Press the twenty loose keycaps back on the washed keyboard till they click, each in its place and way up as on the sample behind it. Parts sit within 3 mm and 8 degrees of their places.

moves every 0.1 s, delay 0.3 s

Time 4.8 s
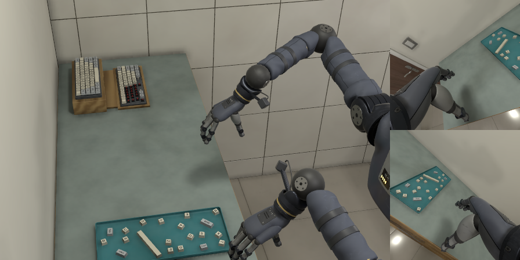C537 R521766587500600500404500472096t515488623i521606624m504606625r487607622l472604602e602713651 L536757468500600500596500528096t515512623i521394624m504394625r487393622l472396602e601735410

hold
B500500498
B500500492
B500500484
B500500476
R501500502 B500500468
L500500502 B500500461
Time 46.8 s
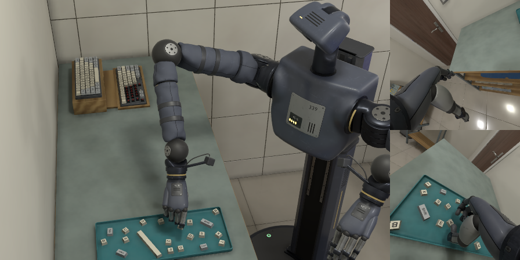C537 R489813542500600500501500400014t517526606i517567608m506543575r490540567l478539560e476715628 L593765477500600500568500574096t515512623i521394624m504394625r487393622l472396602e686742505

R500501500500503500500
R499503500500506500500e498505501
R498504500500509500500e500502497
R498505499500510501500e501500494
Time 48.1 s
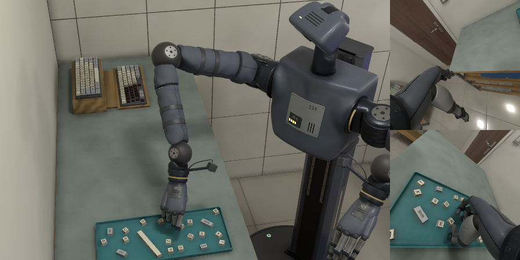C537 R487816542500600500486500401014t517526606i517567608m506543575r490540566l478539560e476717626 L593765477500600500567500574096t515512623i521394624m504394625r487393622l472396602e686742505

R500469501e507478508
R500464500e507477511
R501463500e504484515
R501470500e499495517
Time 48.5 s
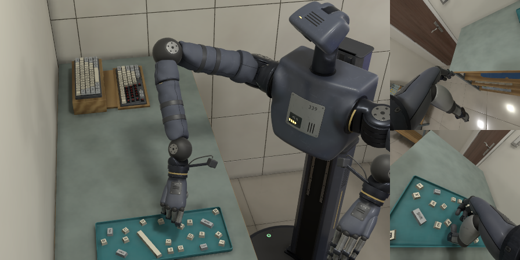C537 R488808542500600500486500401014t517526606i517567608m506543575r490540566l478539560e478710629 L593765477500600500567500574096t515512623i521394624m504394625r487393622l472396602e686742505

R500480501e496503514
R499490500e497504507
hold
hold
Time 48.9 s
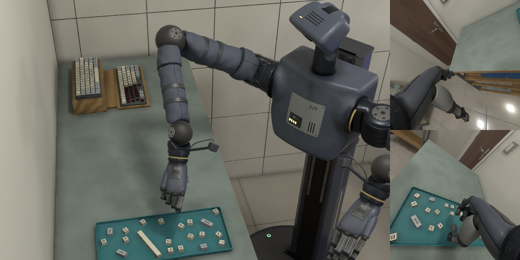C537 R488794542500600500486500401014t517526606i517567608m506543575r490540566l478539560e478706635 L593765477500600500567500574096t515512623i521394624m504394625r487393622l472396602e686741505

hold
hold
R498500502
R495499504501501500500
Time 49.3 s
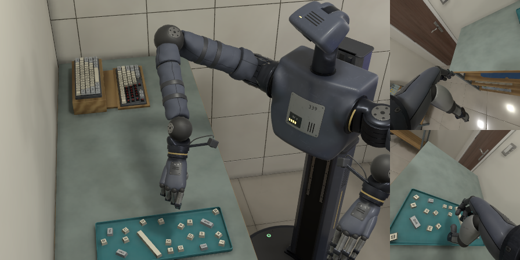C537 R488793542500600500486500401014t517526606i517567608m506543575r490540566l478539560e478707636 L593765477500600500567500574096t515512623i521394624m504394625r487393622l472396602e686741505

R491498508501503501500
R486496512502504503500e502493509
R481495517503505503500e504490512
R477494522503507503500e504490516
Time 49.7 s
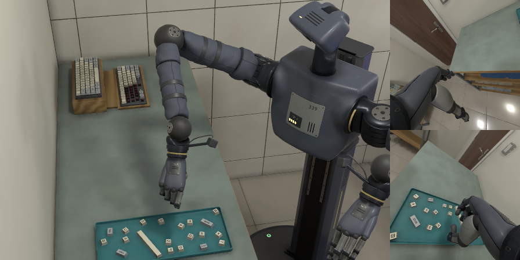C537 R485792543499600501484501401014t517526606i517567608m506543575r490540566l478539560e478706637 L593765477500600500567500574096t515512623i521394624m504394625r487393622l472396602e686741505

R474493526503509504500e504490520
R472492531504510504500e505490523
R470491535504511504500e506490526
R470490540504512504500e507491529
